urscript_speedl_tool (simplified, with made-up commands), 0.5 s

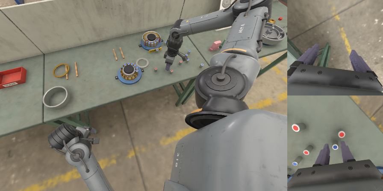R 180 698 575, 0 100 0, -40 0 -92, 36. L -280 652 58, 0 100 0, -29 0 -96, 94. Base. Head -73 64. Camera 737, 0 90 44, 100 0 0

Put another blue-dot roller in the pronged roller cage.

right: speedl(in_tool([-0.001, 0.000, 0.000, 0.00, 0.00, 0.00]), a=5)
right: rq_move(224)
left: speedl(in_tool([0.000, 0.000, 0.000, 0.00, 0.00, 0.00]), a=5)
left: rq_move(0)
set_base([0.000, 0.000, 0.000])
set_head([0.00, 0.00])
